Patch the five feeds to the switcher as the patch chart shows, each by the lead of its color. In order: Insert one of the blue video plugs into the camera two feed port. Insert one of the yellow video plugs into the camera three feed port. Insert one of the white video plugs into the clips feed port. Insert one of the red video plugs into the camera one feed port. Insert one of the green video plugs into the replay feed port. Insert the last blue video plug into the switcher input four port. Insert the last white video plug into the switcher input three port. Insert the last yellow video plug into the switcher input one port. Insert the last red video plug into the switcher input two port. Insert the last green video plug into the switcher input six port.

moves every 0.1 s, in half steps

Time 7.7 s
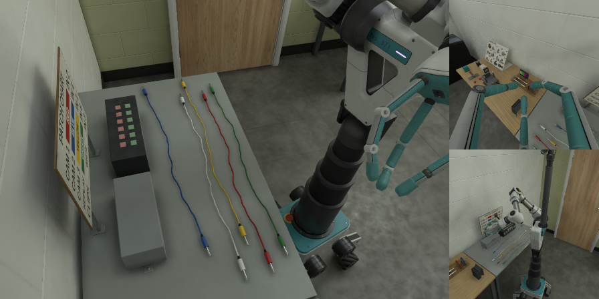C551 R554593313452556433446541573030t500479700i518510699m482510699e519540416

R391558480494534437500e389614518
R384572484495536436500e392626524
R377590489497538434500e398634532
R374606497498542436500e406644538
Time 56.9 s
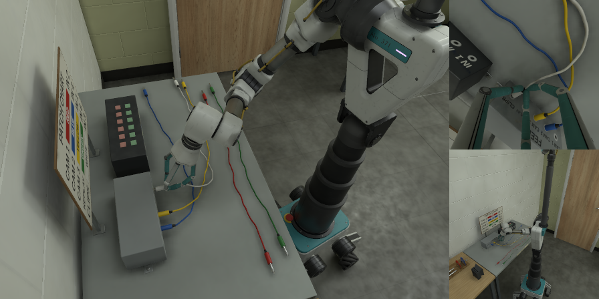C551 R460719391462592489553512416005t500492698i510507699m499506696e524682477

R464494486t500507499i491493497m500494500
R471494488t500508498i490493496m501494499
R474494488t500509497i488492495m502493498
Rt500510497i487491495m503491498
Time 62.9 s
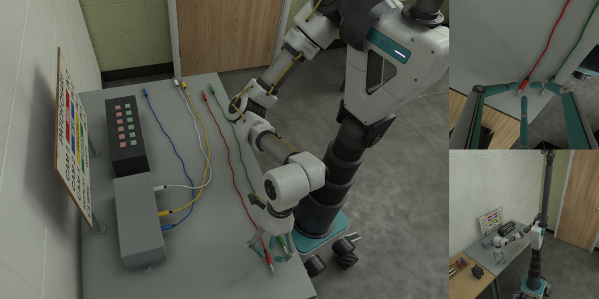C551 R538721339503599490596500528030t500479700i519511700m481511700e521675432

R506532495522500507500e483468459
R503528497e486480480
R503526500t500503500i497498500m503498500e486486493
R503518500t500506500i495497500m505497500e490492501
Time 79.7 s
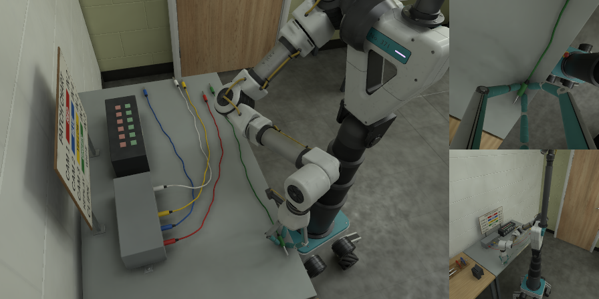C551 R549727351500600500595500531019t500484700i514508700m487508700e511668434

Rm505497500
R501504502497500500500m505496500
Rm505496499
R500504503493504498500t500504499i493496498m505496498
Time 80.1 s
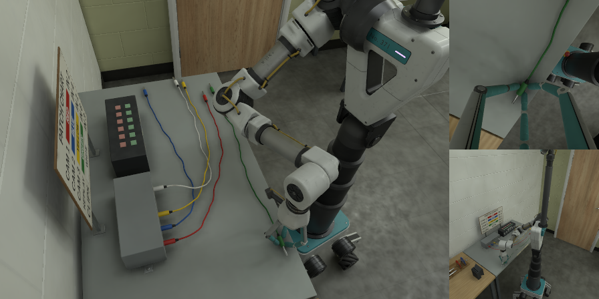C551 R549727351500600498595500531018t500482699i514508699m490506700e510667434

R501504504487508498500t500510497i487492495m511493495
R500504506476512494500t500515495i483489493m516490492
R501504510469514492500i489491495m513490493
R502504511462514490500t500513496i489491495m512490494
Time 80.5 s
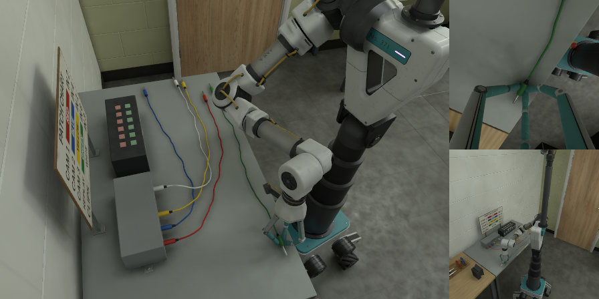C551 R549728351503599485597501524008t500484698i506506697m496506697e510670443

R502506511461514491500m511490495e517534612
R502506511461516491500e527536614
R503508510461516491500
R503508510459516493500
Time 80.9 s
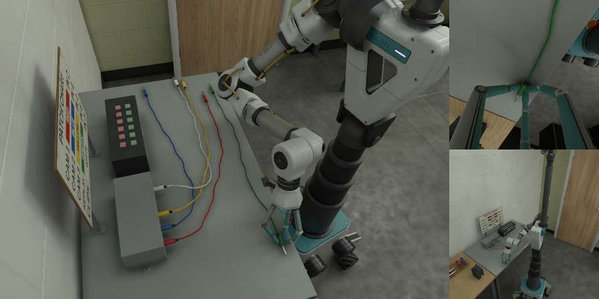C551 R549728351506592462599500515007t500484698i505505697m496506698e513675461

R503510510461516494500
R505512509459516495500
R505512509461518497500
R506512510461518497500i491492496
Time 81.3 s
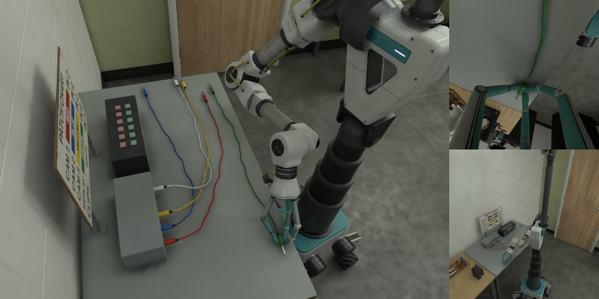C551 R549728352503580441600500506007t500484698i504505696m496506698e519679478

R508512509462516498500
R505502506473510499500i493493497
R505490503
R504480499i494494498
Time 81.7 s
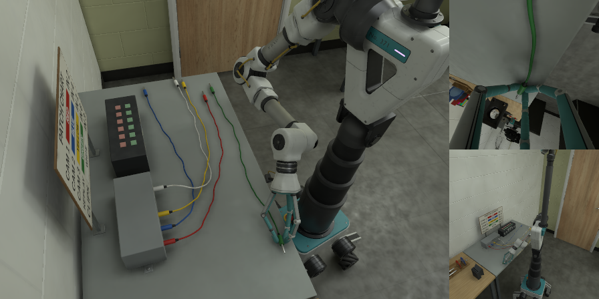C551 R549727352500571430600500500007t500483699i505505696m496505698e527681490

R504474499
R503478500
Rt500514496i491492496m509490495
hold
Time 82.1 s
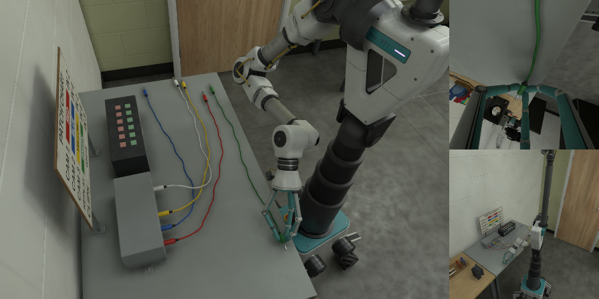C551 R549724352500571430600500500007t500484699i505505697m496506698e527681490

hold
R502490499500506500500t500517494i488490494m513487493
R498478501503512500500t500527489i477484487m524480485
R490464503507524499500t500530487i473481484m528478482
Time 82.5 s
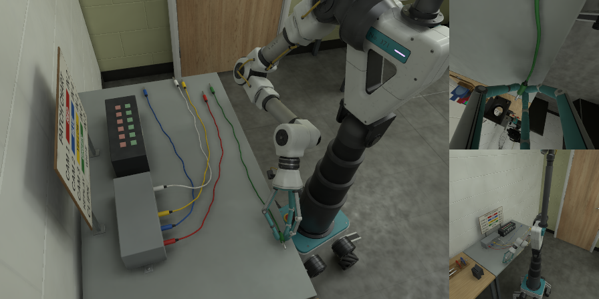C551 R548722352497572430600500496006t500484698i504505696m497505697e527681489

R474454509510534499500i473481484
R443448520514548498500m528477483
R414446532516558497500t500529488
R390452541518564493500
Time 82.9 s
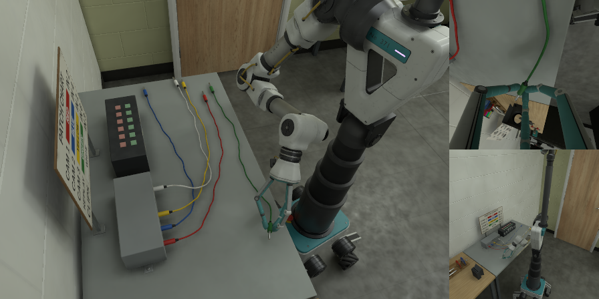C551 R537714356480577439595500468006t500485698i504505696m497505697e530684484

R376462546518564493500
R369470547516562491500
R366478546515560493500m527476482
R365486545513558491500
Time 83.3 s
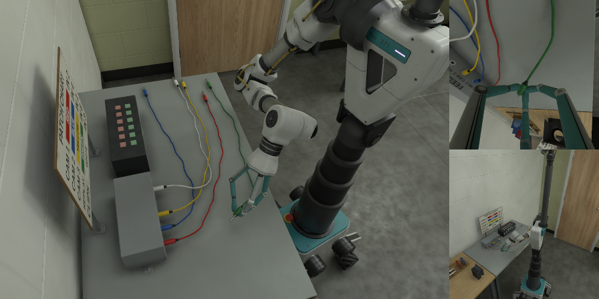C551 R513710366466583457577499437006t500485698i504505696m497505697e528684480

R365494545513558491500
R361500543514558488500
R362506542512558487500
R359516539510560487500
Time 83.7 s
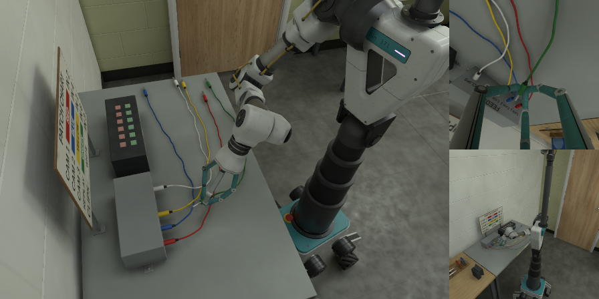C551 R489711374461589476552500414006t500485698i504505696m497505697e524682476

R367526535508560485500
R387532525507554486500i474480485m526475482
R415532518504544489500
R448528507502528493500
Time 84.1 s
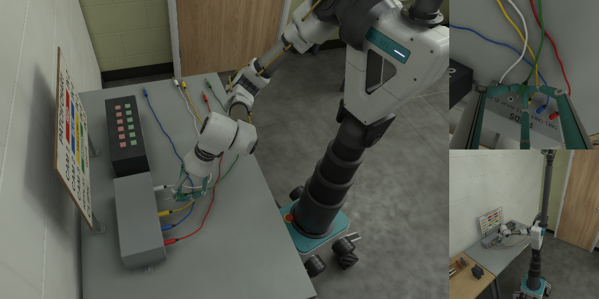C551 R470717380463593490524499403005t500484698i504505696m497505697e521681469

R471522503
R487514500
R496508498
hold
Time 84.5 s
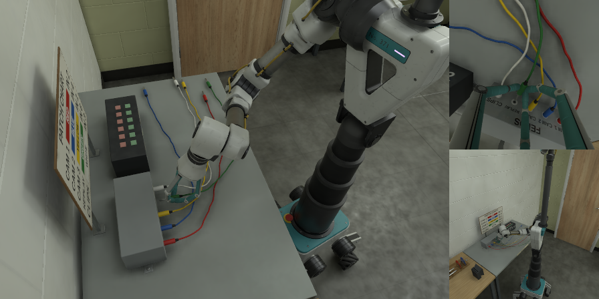C551 R467719380464593492520499402005t500484698i504505696m497505697e520681468

hold
Rm526474482
hold
hold
R500496500502498499500
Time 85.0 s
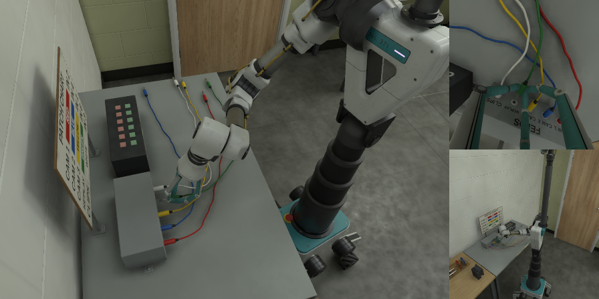C551 R467720380464593492520499402005t500484698i504504696m497505697e521681468

R496494498502496496500
R492494497503496495500
R490496495
R490496495
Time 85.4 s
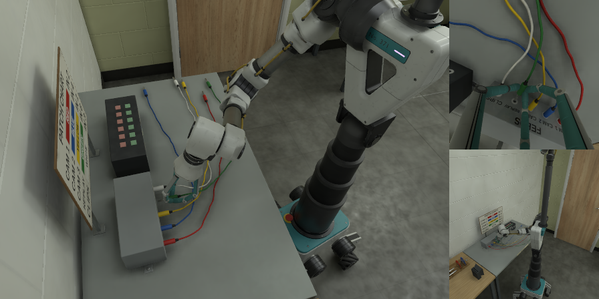C551 R465719380466594493522500402005t500484698i504504696m497505697e519680466

R490496495i475481485m525473482
R489496496
R488498495
R488498495500500503500
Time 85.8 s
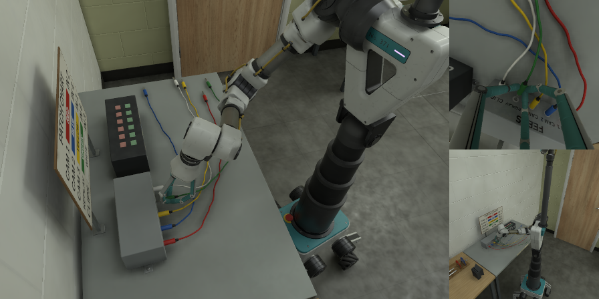C551 R463719379466594493522500403005t500484698i504504696m497504697e518679465

R488498495498500504500
R490498495498500507500
R490498495498500507500
R489498496497500508500
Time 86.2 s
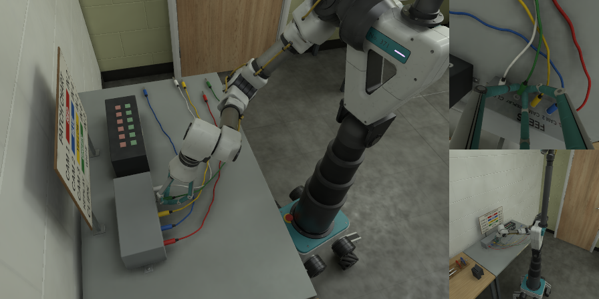C551 R461719378464593492522500403005t500484698i504504696m497504697e518679466

R486496496497500508500
R489498496498500507500
hold
Ri475482486m523473483
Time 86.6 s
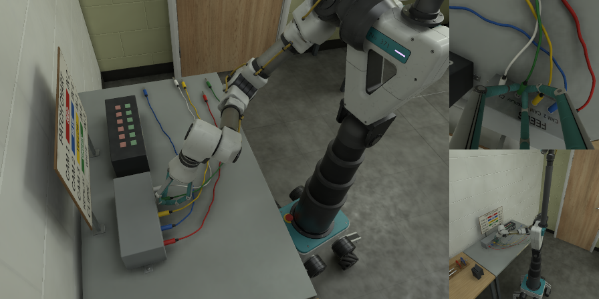C551 R460719378461592491522500403005t500484698i505504696m497504697e518679466

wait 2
R499496498t500516495i487490494m513487493
R500496500t500501500i500500501m501500500
R503498500t500499500i501500500m499500500
R504498502501498502500t500499500i501501500m499500500
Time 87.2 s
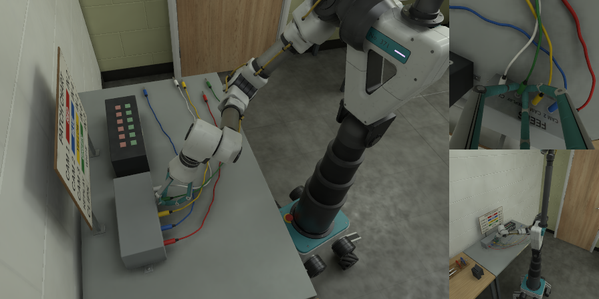C551 R460719378460591491522500403010t500481699i507505697m496505698e518679466

R514498504506488500500t500499499m499500499
R522498507510476502500
R528498511513466502500i500500499m500499499
R530498511514462504500t500500501i505501502m497499502
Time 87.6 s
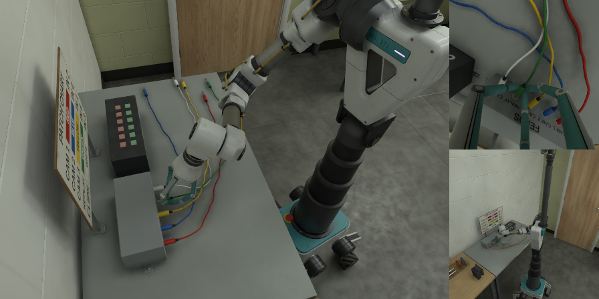C551 R463719379461591490536505407011t500480698i507506697m494505697e517678469

R532498512514460504500t500501501m499498502
R532498512512464505500t500502501i505501502m496501502
R523498509508474503500t500503501
Rt500504500
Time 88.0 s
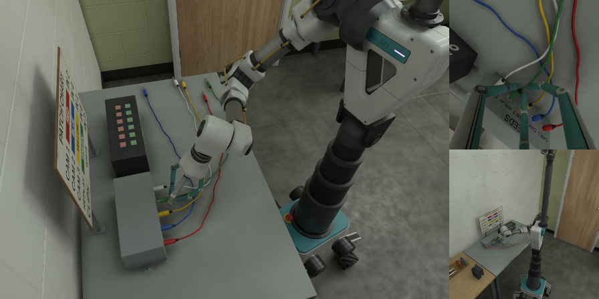C551 R467719381460591488553512416016t500483700i512507699m490506700e516677474

Rt500504500
Rt500505500
Rt500504500
Rt500505500
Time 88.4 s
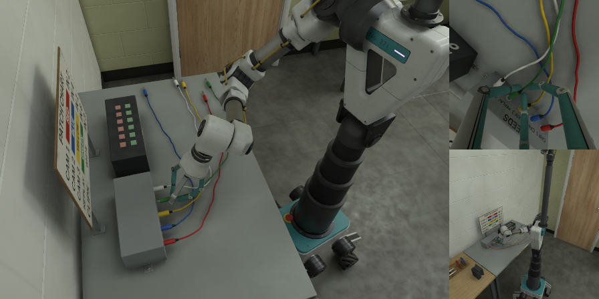C551 R467720381461591488553512416013t500488700i512507699m490506700e516676475

R502496499t500501500
R499496498t500509497i489494496m512493495
R492496497t500516493i479488491m521487490
R484496493t500511496i486492495m513492495
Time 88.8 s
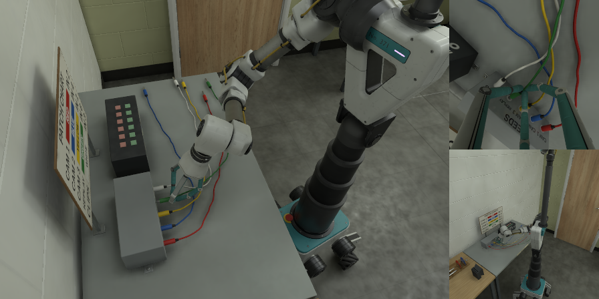C551 R467720381461591489553512416003t500491698i507504697m496505697e515676475

R479496491
R472494489t500511496i487492495m512490494
R467492489t500514495i484490493m515488493
R463492487t500516494i480488491m516486491
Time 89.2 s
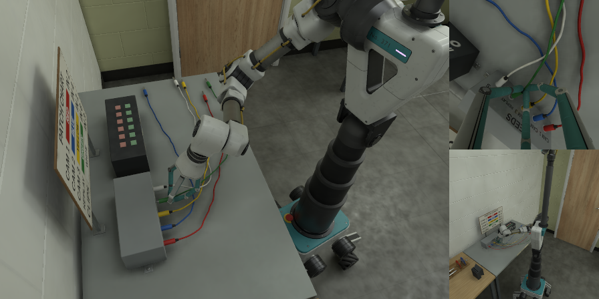C551 R464719380461591489553512416003t500492698i508505698m500506697e514676473

R460492484t500518493i477486489m518484490
R470492486t500521491i474485487m520483488
R471492488t500522491i473484486m521481487
R473492487
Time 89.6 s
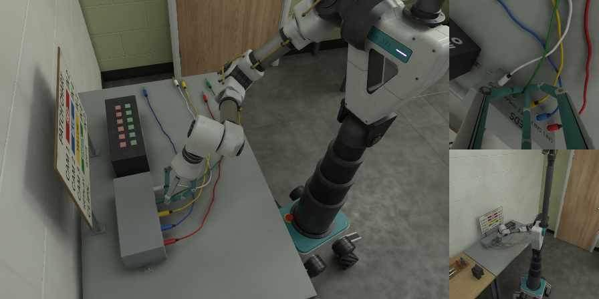C551 R462719380462592490553512416003t500493698i508505698m502507696e513675472

R484494490
R493494492
R505496496
R511496498
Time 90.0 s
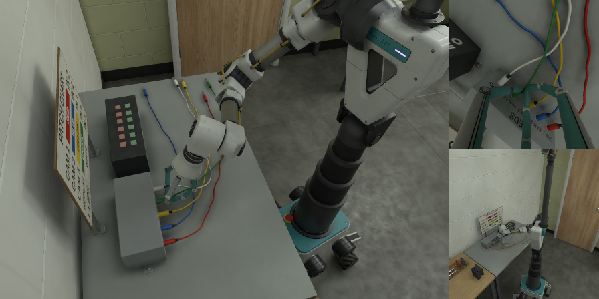C551 R463719380461592489553512416003t500492698i508504698m503506695e514675472

R511498498
R509498498
Rm518483489
hold
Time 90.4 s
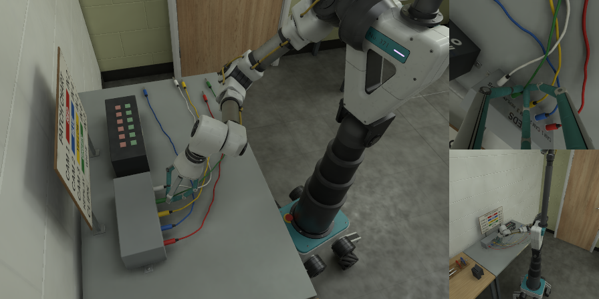C551 R464719380461591489553512416002t500492698i508504698m503505695e514675473

Ri472485486
hold
Rt500519492i475487488m515485491
R506496498t500507497i489495495m501494498
Rt500493500i504504500m485503503
Rt500488501i510507501m479507504
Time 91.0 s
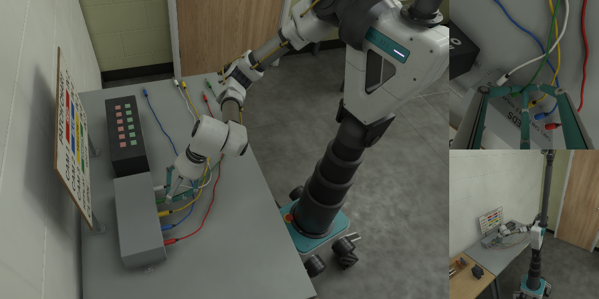C551 R464719380461591488553512416008t500487698i509506698m494505697e514676473

Rt500488501i512508501m479508504
R503498500t500493501i509505501m491505502
Rt500499501i502501501m498501501
Ri499499500
R503498500t500501500m501499500
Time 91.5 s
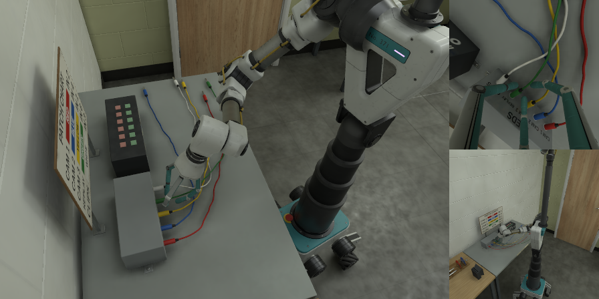C551 R464719380461591488553512416031t500478700i519511700m481511700e514676473

R506496500
R510490505
R513480510
R513470521498508501500
